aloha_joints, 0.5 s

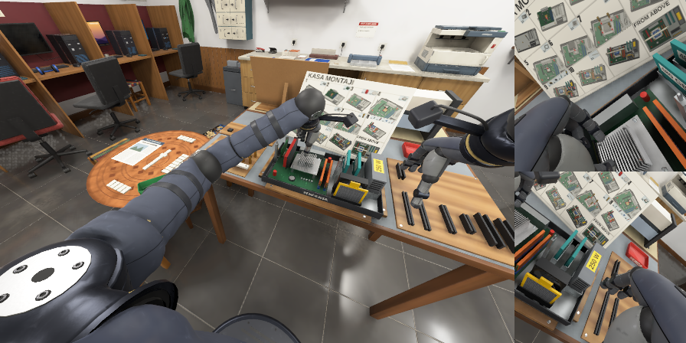R joints 105 47 -80 119 -106 92 -109, 499 -152 996, 0 0 -100, 100 0 0, 96, tips 15 -12 123, 21 106 124, 4 106 125, -13 107 122, -28 104 102. L joints 71 19 -51 85 37 -95 46, 656 92 904, 0 1 -100, -100 -2 0, 14, tips 15 -27 124, 15 -67 125, 6 -43 74, -10 -40 66, -21 -39 59. Torso joints 545. Base. Camera 125 35 1262, 66 32 -68, 44 -90 0
[1.244, 0.325, -0.891, 1.484, 0.640, -1.667, 0.799, 0.14, 0.015, -0.027, 0.124, 0.015, -0.067, 0.125, 0.006, -0.043, 0.074, -0.010, -0.040, 0.066, -0.021, -0.039, 0.059, 1.841, 0.815, -1.393, 2.074, -1.842, 1.607, -1.911, 1.00, 0.015, -0.012, 0.123, 0.021, 0.106, 0.124, 0.004, 0.106, 0.125, -0.013, 0.107, 0.122, -0.028, 0.104, 0.102, 0.545, 0.000, 0.000, 0.000]

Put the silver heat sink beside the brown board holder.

[1.226, 0.314, -0.903, 1.477, 0.620, -1.643, 0.810, 0.14, 0.015, -0.027, 0.124, 0.014, -0.067, 0.125, 0.006, -0.044, 0.074, -0.010, -0.040, 0.066, -0.021, -0.039, 0.059, 1.841, 0.816, -1.392, 2.073, -1.841, 1.606, -1.912, 1.00, 0.015, -0.012, 0.123, 0.021, 0.106, 0.124, 0.004, 0.106, 0.125, -0.013, 0.107, 0.122, -0.028, 0.104, 0.102, 0.545, 0.000, 0.000, 0.000]
